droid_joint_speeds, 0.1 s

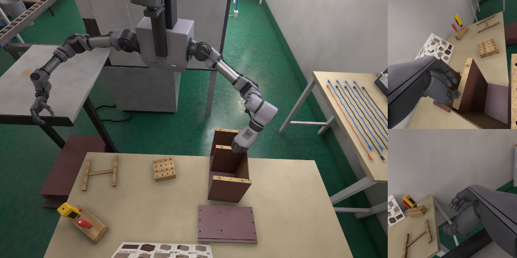R joints -11 82 77 152 -34 -8, 503 -575 985, 41 77 -50, 88 -47 0, 42, tips 15 18 125, 23 76 126, 5 76 125, -13 76 122, -34 76 109. L joints 29 60 99 81 -90 -25, 509 490 1063, 0 2 -100, -78 63 1, 16, tips 15 -32 124, 22 -62 126, 5 -63 125, -11 -40 66, -27 -37 59. Torso joints 431. Base. Camera 1047 360 1855, -60 -10 -79, -20 98 3

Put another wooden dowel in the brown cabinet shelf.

[0.02, -0.04, 0.04, -0.08, 0.03, 0.06, 0.56, 0.000, 0.000, 0.000, 0.000, 0.000, 0.000, 0.000, 0.000, 0.000, 0.000, 0.000, 0.000, 0.000, 0.000, 0.000, 0.33, -0.09, -0.12, -0.05, -0.30, 0.00, 0.77, 0.001, 0.011, 0.003, 0.000, 0.000, 0.000, 0.000, 0.000, 0.000, 0.000, 0.000, 0.000, 0.000, 0.000, 0.000, 0.002, 0.000, 0.000, 0.00]
